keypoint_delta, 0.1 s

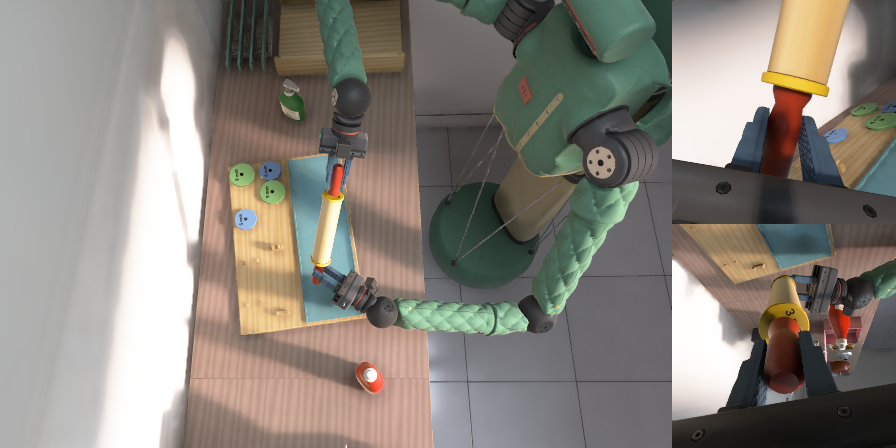R -60 1178 535, -20 78 -59, 98 20 -7, 27. L -119 1408 360, -82 -20 53, 32 61 73, 28. Base. Camera 1607, -5 94 33, 100 5 0

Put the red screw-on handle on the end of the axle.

R499504497525505498473495502 L500500500492482480509516520 B500500500
